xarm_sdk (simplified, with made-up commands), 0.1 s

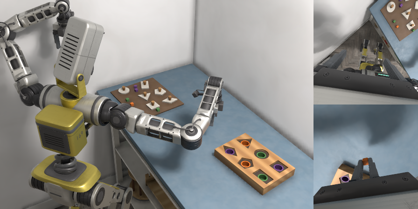R 336 -530 100, 0 1 -100, 98 20 0, 17. L 282 160 377, 0 0 -100, 0 -100 0, 110. Base. Camera -1077 -863 1214, 75 32 -58, 39 -92 -1
right.set_servo_cartesian([336.0, -529.7, 99.6, 179.7, -0.5, 101.5])
right.set_gripper_position(128)
left.set_servo_cartesian([281.6, 160.3, 377.5, 179.9, 0.0, 0.0])
left.set_gripper_position(850)
base.move(0.0, 0.0, 0.0)

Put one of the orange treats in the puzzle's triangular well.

right.set_servo_cartesian([333.2, -559.2, 99.6, 180.2, -0.3, 92.5])
right.set_gripper_position(115)
left.set_servo_cartesian([281.5, 160.2, 377.5, 179.9, 0.0, 0.0])
base.move(-0.1, 0.0, 0.0)
